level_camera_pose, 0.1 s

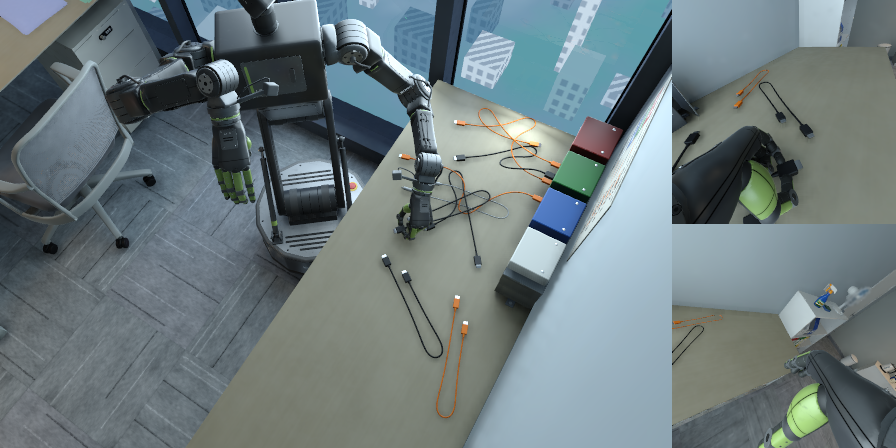R -274 1001 624, 0 100 0, 10 0 -100, 96, tips 15 -12 123, 21 106 124, 4 106 125, -13 107 122, -28 104 102. L 79 1502 715, -48 87 -11, -26 -2 96, 7, tips 19 -31 107, 18 -61 108, 7 -44 68, -10 -40 60, -21 -39 55. Base. Camera 1526, -7 89 44, 100 8 0
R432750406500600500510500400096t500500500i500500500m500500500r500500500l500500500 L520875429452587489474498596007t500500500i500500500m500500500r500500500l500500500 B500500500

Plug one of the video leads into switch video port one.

L530871435456587478453498588000t500482490i504519488m500500497r500499497l500499498
